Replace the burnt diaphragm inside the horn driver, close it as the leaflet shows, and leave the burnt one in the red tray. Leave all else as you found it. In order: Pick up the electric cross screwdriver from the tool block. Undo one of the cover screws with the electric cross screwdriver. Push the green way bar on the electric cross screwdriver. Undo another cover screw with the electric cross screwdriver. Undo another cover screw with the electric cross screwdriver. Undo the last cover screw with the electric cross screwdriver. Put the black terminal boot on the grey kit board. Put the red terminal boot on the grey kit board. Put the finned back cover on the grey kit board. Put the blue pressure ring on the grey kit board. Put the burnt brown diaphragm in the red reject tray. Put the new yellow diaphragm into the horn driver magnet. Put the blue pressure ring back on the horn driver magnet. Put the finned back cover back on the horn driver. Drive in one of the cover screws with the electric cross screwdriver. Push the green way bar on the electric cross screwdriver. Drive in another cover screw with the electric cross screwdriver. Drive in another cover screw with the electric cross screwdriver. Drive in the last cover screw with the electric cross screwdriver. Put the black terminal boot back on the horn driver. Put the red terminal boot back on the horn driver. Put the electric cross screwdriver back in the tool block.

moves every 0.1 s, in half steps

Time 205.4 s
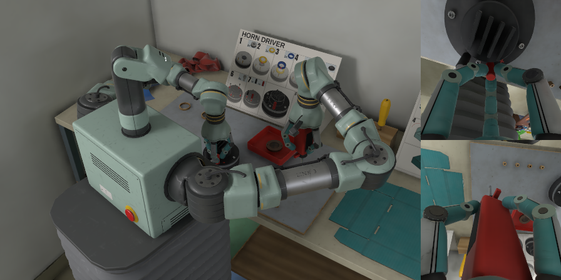C540 R555733519498600502451498587039t500474644i528511645m476513645e579694455 L492773555500600497596501529012t500515646i511493645m487493647e439716603

Rt499521490i464485480 Li509496501
Lt500504501i510495502
Li511495502m498499501
Li511495502
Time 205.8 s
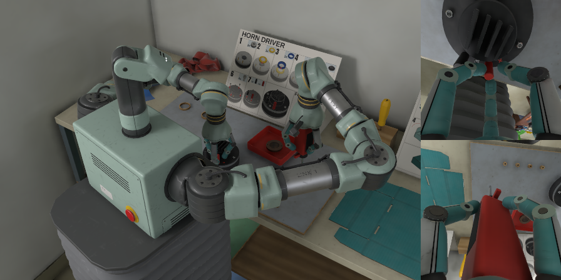C540 R555733519498600502451498587039t500474644i527512646m476513645e579694455 L493773555500600497596501529022t500520646i514492645m482489646e440716602

L492490503t500501500i511494502
L492474503i512494503
L492454503t500509500i519489502m493496500
L494434500t500514500i522487500m488493500
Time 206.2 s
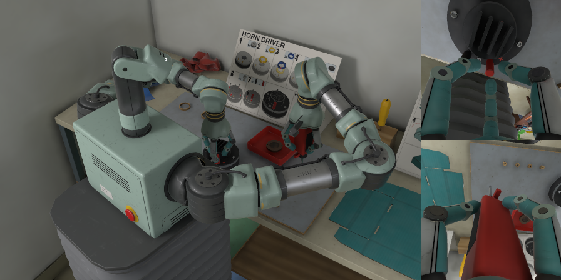C540 R555733519498600502451498587039t500474644i527512646m476513645e579694456 L492770555500600497596501529034t500523646i526487647m480489647e439714603

L497430497t500512500i515490499
L498438496i501498500
L497458497i493503500
hold
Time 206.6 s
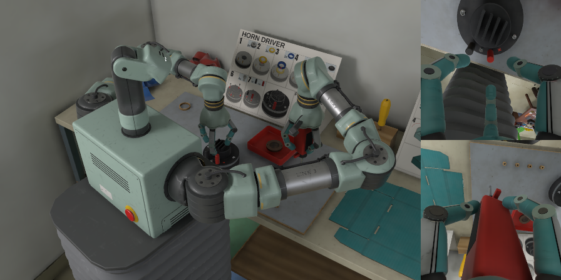C540 R554733519498600502451498587039t500474644i527512646m476513645e579694456 L492760555500600497596501530058t500535646i535480647m470483647e440707604

hold
hold
Li499501500
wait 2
B500499504
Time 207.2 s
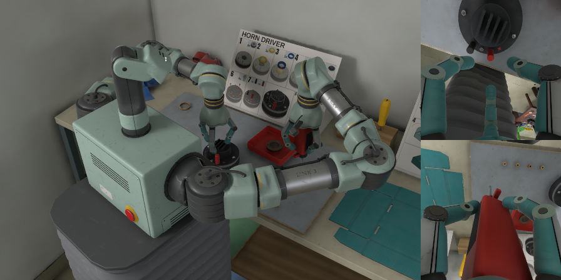C540 R554733519498600502451498587039t500474644i527512646m476513645e579694455 L492759555500600497596501530055t500535646i531482647m469482647e440707604

B499497512
B498495521
B497493530
B497491538
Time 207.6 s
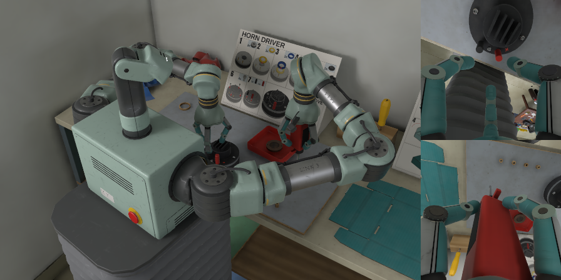C540 R552733525498600502445498583039t500474644i527512646m476513645e581694461 L487759556500600497593501536055t500535646i531482647m469482647e433707601

B496490546
B496488553
B496486560
B495485566
